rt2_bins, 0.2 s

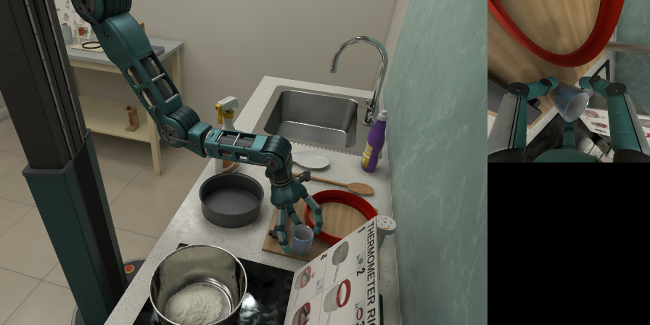R 576 -246 965, 44 -45 -78, 11 -83 54, 73, tips 0 -29 153, 24 14 153, -67 39 152. Base. Camera 366 -884 1641, 5 81 -58, 100 -4 4

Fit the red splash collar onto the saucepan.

0 128 128 128 128 128 128 137 128 128 128 128 128 128 128 127 128 128 128 128
